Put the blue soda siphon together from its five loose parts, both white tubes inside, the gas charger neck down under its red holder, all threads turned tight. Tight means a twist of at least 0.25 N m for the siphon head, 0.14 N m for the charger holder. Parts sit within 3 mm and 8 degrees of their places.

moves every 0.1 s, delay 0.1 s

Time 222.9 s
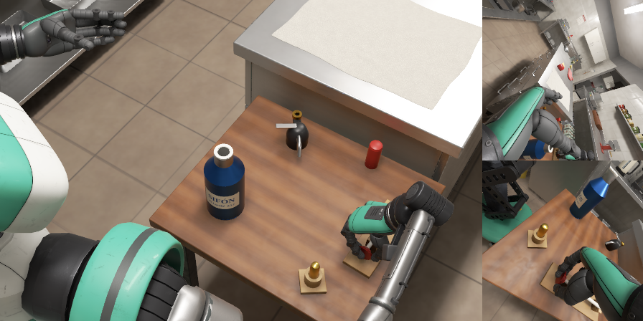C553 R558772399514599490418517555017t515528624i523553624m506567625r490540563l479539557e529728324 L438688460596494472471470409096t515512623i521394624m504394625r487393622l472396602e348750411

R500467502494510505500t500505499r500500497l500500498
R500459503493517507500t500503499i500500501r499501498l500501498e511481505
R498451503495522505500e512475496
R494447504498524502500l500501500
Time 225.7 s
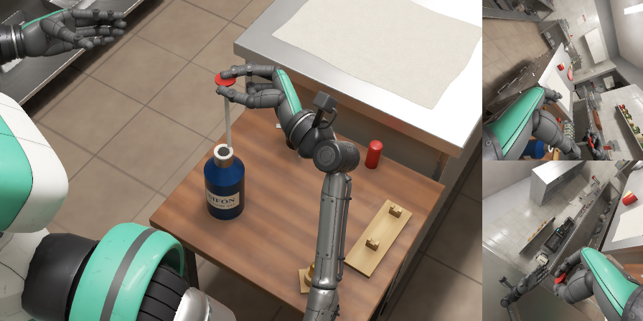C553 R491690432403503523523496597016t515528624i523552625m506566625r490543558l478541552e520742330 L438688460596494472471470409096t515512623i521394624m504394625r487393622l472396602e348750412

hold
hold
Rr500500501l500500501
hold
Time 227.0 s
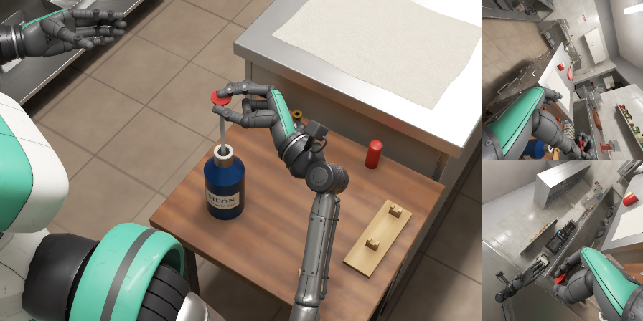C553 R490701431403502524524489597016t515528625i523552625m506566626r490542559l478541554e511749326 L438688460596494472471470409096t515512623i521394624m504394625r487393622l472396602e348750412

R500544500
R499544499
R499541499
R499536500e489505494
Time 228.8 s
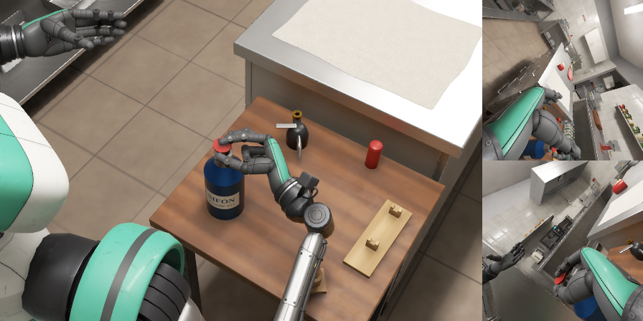C553 R490732431403502524524489597019t514526625i523553625m506568626r490542559l478541554e499756321 L438688460596494472471470409096t515512623i521394624m504394625r487393622l472396602e348750412

Rt500495500i500508500m500506500r500500501l500500501
Rt500491499i500518500m500510499r500499503l500499502
Rt501487499i500521500m500513499r500498503l500499504
Rt501485500i500523500m501515500r500498503l501499504
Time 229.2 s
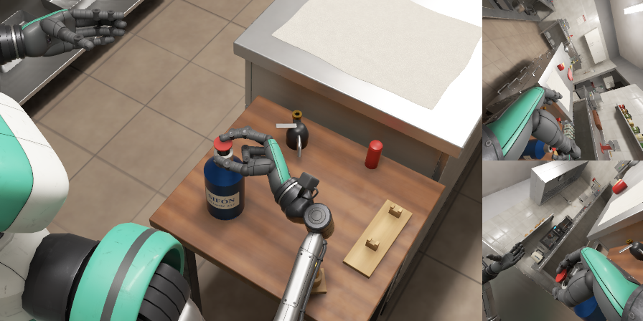C553 R490732431403502524524489597032t514521625i523562625m506574626r490541561l478540555e498756321 L438688460596494472471470409096t515512623i521394624m504394625r487393622l472396602e348750412

Rt500490500m501512500r500499503
Rt500496500m501506500
Rm500499500l500500501
Rm500496500r500501501
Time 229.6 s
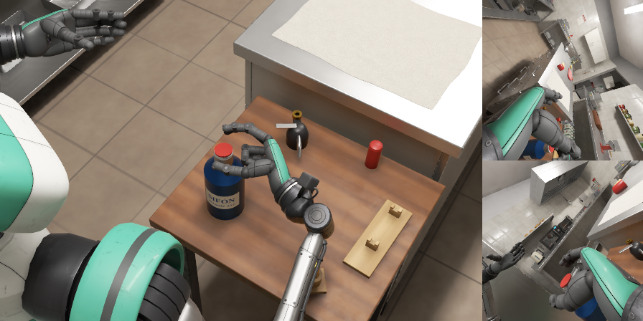C553 R490732431403502524524489597064t515508624i524584625m507589625r490540565l479539559e499756321 L438688460596494472471470409096t515512623i521394624m504394625r487393622l472396602e348750412

hold
hold
R507497499t500498500i500503500m500502500r500500501 L505511496502500501500
R516494499500500499500m500503500 L512523493504501503500
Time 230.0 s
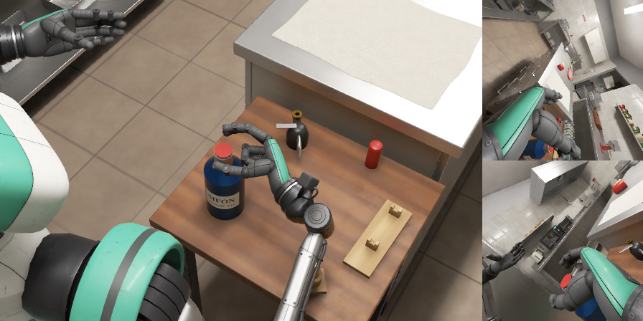C553 R490732431403502524523489597063t515508624i524585625m506586625r490540566l479539559e499756321 L438688460596494472471470409096t515512623i521394624m504394625r487393622l472396602e348750412

R529492500498503493500t500498500 L520537488506501505500
R538493505495506486500i500501500 L525547485508501506500
R536504519490512475500 L528551482509502506500
R530516534485517465500 L528552482509502506500
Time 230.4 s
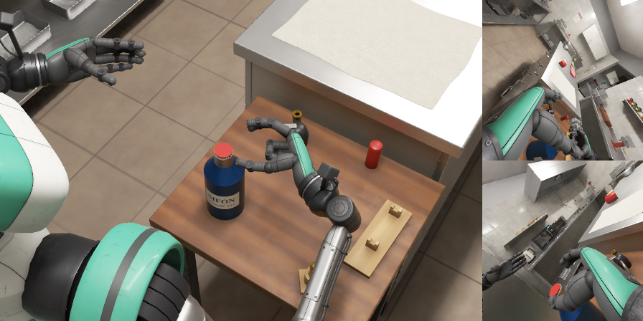C553 R503730432406517529528490595067t515506624i524588625m507588625r490540566l479539559e506752322 L447705454595504470472477407096t515512623i521394624m504394625r487393622l472396602e347755404

R524524543481519461500 L528552483508501506500
R521527546479519461500e541460526 L528552483508501506500
R520529547477519462500e527471546 L528553483509502506500
R521531548475520464500e509485565 L527554484509502507500
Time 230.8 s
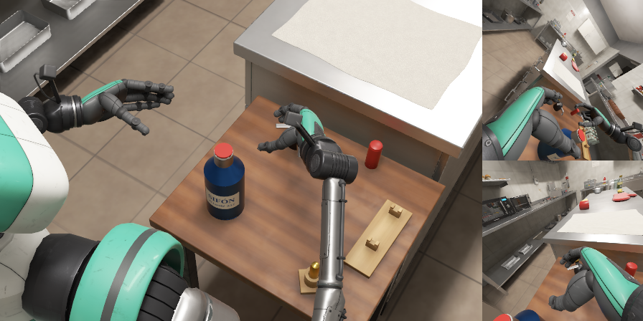C553 R515742451439571536548496588068t515506624i524588625m506588625r490540566l479539559e524737328 L459728447594517469471487405096t515512623i521394624m504394625r487393622l472396602e347759394

R522531549473521465500e492493581 L525554485508501507500
R521530548472520467500e479492587 L524552485508501506500
R515524539475516474500e475489575 L519544488507501505500
R510518527482512481500e477488555 L512531492505501504500
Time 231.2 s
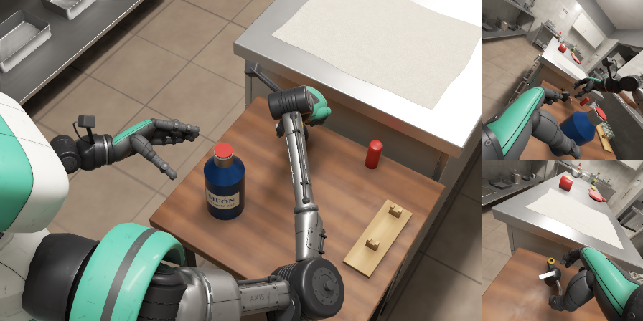C553 R527757469487598512570501571068t515506624i524588625m506588625r490540566l479539559e523732359 L470751440591529469469496405096t515512623i521394624m504394625r487393622l472396602e349762388

R505510514490507489500 L506517495503500502500
R501504505496503495500 L502506498
L501501499
R498501500499500499500
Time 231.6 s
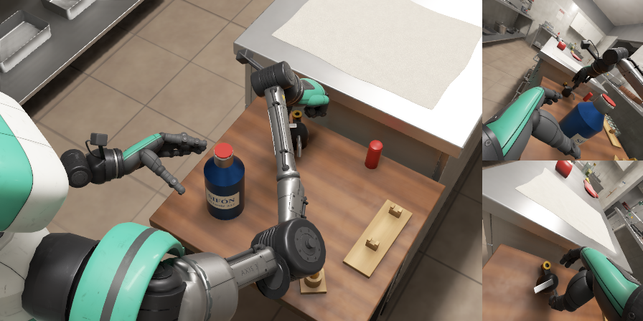C553 R530760474500600500576501564068t515506624i524588625m506588625r490540566l479539559e516729374 L472758438590532470469499405096t515512623i521394624m504394625r487393622l472396602e351762386

L500500500
R499500501
hold
hold
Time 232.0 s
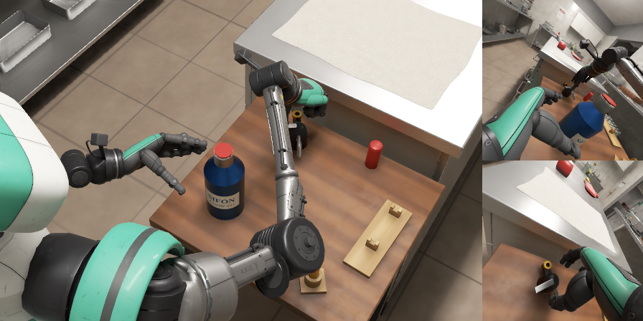C553 R529761474500600499576501565068t515506624i524588625m506588625r490540566l479539559e516729375 L472758438590532470469499405096t515512623i521394624m504394625r487393622l472396602e351762386

R500507500501500500500t500501500i500499500m500499500 L506500497
R500515500 L514501494
R501523499501500499500 L521501492e516502501
R501526500 L525500491e516500506
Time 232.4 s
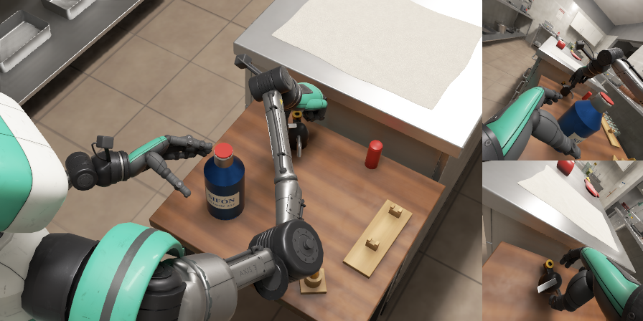C553 R529765474500600500576500565066t515506624i524587625m506588625r490540566l479539559e516730374 L476758437590532470468499405096t515512623i521394624m504394625r487393622l472396602e353763385

R500523500 L527500490e518499507
R499517500 L526499490e519499506
R500510499 L522499492e518500502
L517499494e516500499
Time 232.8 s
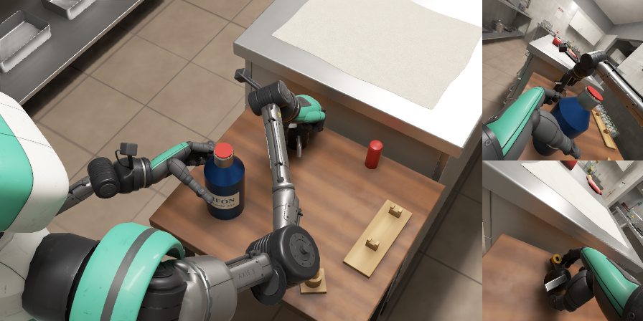C553 R530774474501600500576499565066t515506624i524587625m506588625r490540566l479539559e514732373 L487759433590532470469499405096t515512623i521394624m504394625r487393622l472396602e361763387

R500500500 L510499497e510500498
Le504500499
R499500500
hold
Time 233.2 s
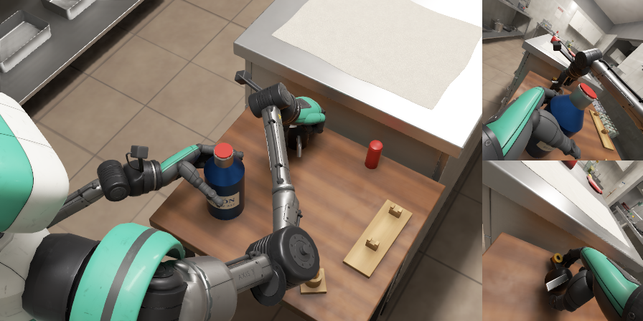C553 R530774474501600500576499565066t515506624i524587625m506588625r490540566l479539559e514733373 L491758432590532470469499405096t515512623i521394624m504394625r487393622l472396602e365763387

hold
L500500499500501500500
hold
hold
Rt500504500i500497500m500497500 Lt500498501i500502501m500503500r500503500l500502501
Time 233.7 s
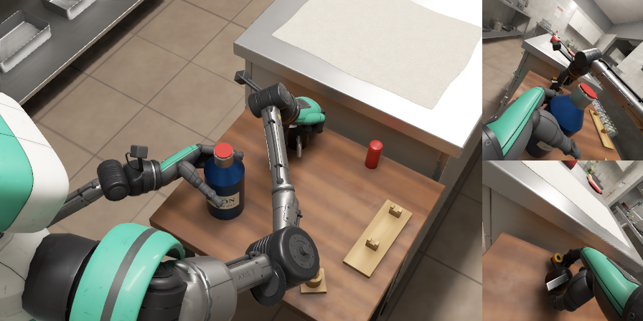C553 R530774474501600500576499565066t515506624i524587625m506588625r490540566l479539559e514733373 L491758432590532469468499405096t515512623i521394624m504394625r487393622l472396602e365763388

Rt500509500i500491500m500492500 Lt500492501i500508501m500508500r500508500l500506503
Rt500513500i500488500m500488500 Lt500489501i500511501m500512500r500512500l500508504
Rt500512500i500488500m500488500 Lt500488500i500513500m500512500r500512500
Rt500503500i500498500m500498500 Lt500488500i500511500m500512500r500512500l500505502
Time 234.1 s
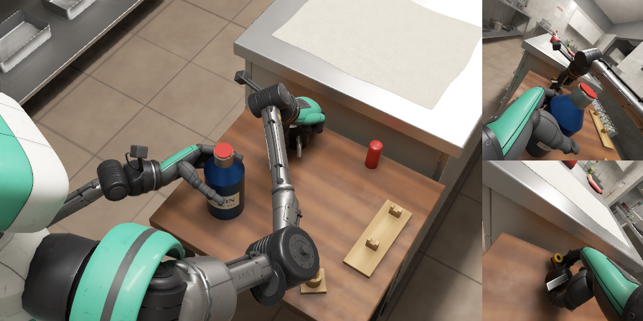C553 R530774474501600500576499565050t515514624i524579625m506580625r490540566l479539559e514733373 L491759431589532469468499405087t515504624i521403626m504402625r488401622l472401605e365763388

Rt501516497i499493499m500494498r500500498l500500498 Lt500487500i500498500m500512500r500512500l501507503
Rt503534491i498485497m499486495r500500497 Lt500491500i500503500m500501500r500501500l501507503
Rt504543484i498478494m499479492l501500497 Lt501472498i500514500m500505499r500503500
Rr500500497 Lt502455493i499524499m500510499r500505500
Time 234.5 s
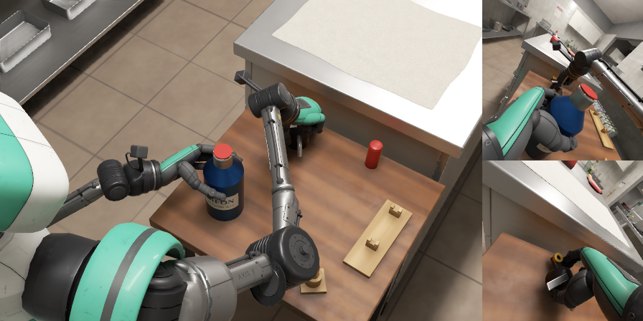C553 R530774474501600500576499565044t515518624i524576625m506577625r490540565l478539558e514733373 L491759432590532469468499405074t515498624i521408626m504410626r487409622l472408608e365763388

Rt505544483i498474493m500476492r500500497l501501498 Lt503450489i499525498m500514498r501507500
R500498500t505544482r500500497l501501498 Lt503450488i499527497m500516498r501508500l500502501
R500492500r500500497l500500498
R499482499500498500500t505543483i496476494r500500497l500500498 Lt502452488
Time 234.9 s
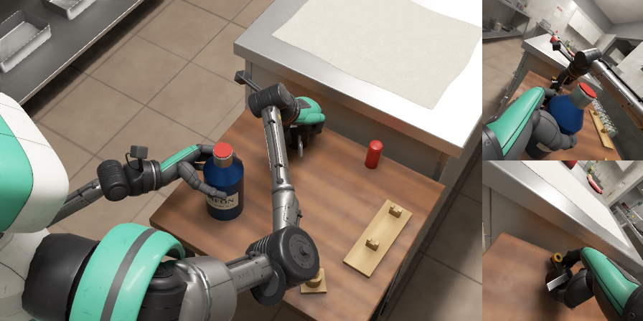C553 R530774474501600500576499565041t515519624i525575625m506576625r490540561l479540555e514733372 L491759431589532469468499405069t516494624i521411625m504409625r487408621l473410609e365763388

R496465496500485500500t505540485i496478494m499479493l500500498 L499501500
R492450491500470501500t504538487i497479495m499481494r499501498l500501498 L500502500
R488442486500461501500t504535488i498481495m500482494 L500502500
R483442481500458501500t504533490i498481496m500483495r500501498l500501499
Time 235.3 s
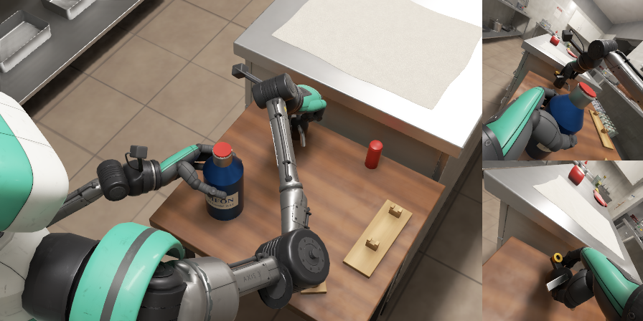C553 R528764473501600500566499575041t515519624i524575625m506576625r491540558l479540553e519730369 L490759432590532469468499405069t517494624i521411625m504409625r488408621l473411609e364763388

R479444477500456500500t504532490i497482496r500501499l500501499e522479480
R476446474500456501500m500484495
R473449471500456501500t503531490r500502499
R469454467500455501500t503534490i498481496m500483495 Lt500451488m501516498
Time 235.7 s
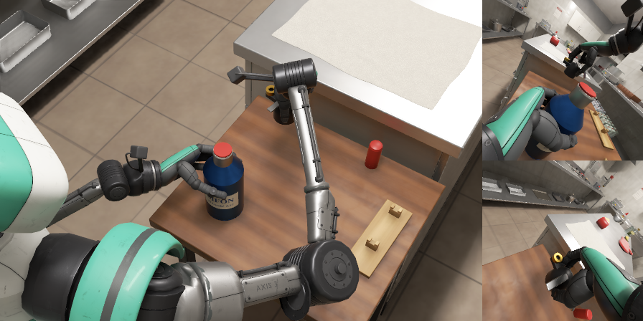C553 R519738463502600501504499600042t515519624i524575625m506576625r490541557l478542551e528722361 L491759432590532469468500405069t517494624i521411625m504409625r488408621l473411609e364762388

R466461463500455501500t503537488i498480495m500482494
R463469460499456501500t504539486i498478494m499480493
R460481458499456501500
R460494457499456501500m500481494
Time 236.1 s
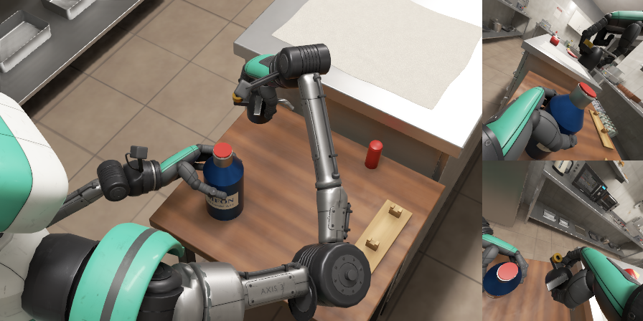C553 R505722448501600502443499582042t515519624i524575625m506576625r490543556l478542551e531717359 L491759432590532469468499405069t516494624i521411625m504409625r488408621l473410609e364762388

R467505465499463501500
R477511475499473501500
R488509487498485501500t504538487i497480495
R495504495499494501500
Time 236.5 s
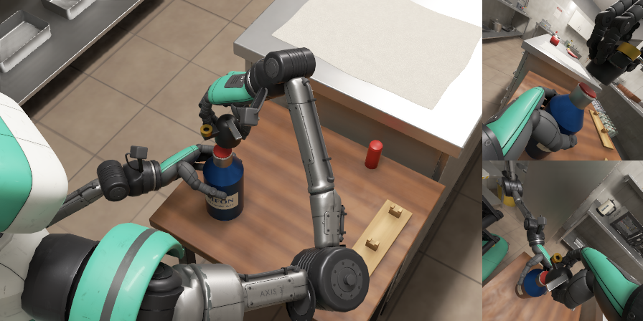C553 R492722434501600502411500546042t515519624i525575625m507575625r490543556l478542551e530720358 L491759431590532469468499405069t516494624i521411625m504409625r488408621l473410609e364762388

R498501499
R499500499499499500500t504537488m499482495
hold
Lt499451488l501502501
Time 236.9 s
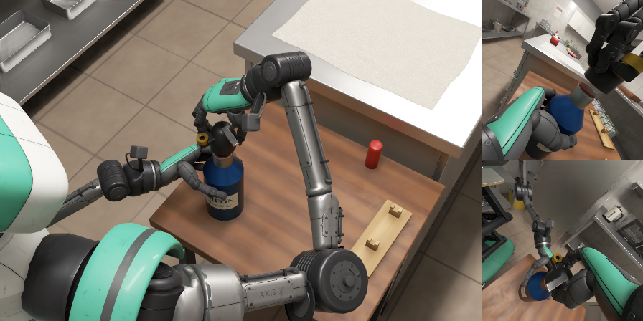C553 R490724432500600501407500537042t515519624i525575625m507576625r490543556l478542551e530720358 L491759431590532469468499405069t516494624i521411625m504409625r488408621l473410609e364762388

Rt504535488i497481495m500483494
hold
R500501501
R499504501
